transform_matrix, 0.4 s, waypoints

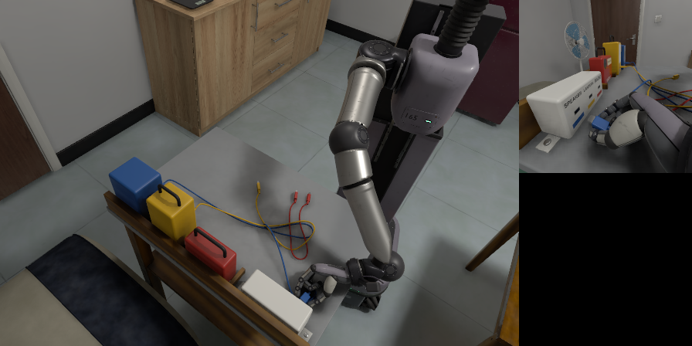R 622 -141 11, 74 -33 -58, -34 -94 9, 13, tips 14 21 104, 13 58 106, 5 37 62, -8 34 55. Base. Camera 992 -169 788, -65 -20 -73, -36 93 7
matrix: 0.576 -0.340 0.744 0.622 -0.133 -0.936 -0.325 -0.141 0.807 0.088 -0.584 0.011; gripper: 0.013; thumb: 0.014 0.021 0.104; index: 0.013 0.058 0.106; middle: 0.005 0.037 0.062; ring: -0.008 0.034 0.055
base: 0.000 0.000 0.000

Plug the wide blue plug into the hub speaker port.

matrix: 0.574 -0.335 0.747 0.622 -0.128 -0.938 -0.322 -0.141 0.809 0.090 -0.581 0.011; gripper: 0.003; thumb: 0.012 0.027 0.105; index: 0.013 0.049 0.106; middle: 0.005 0.036 0.063; ring: -0.008 0.033 0.055
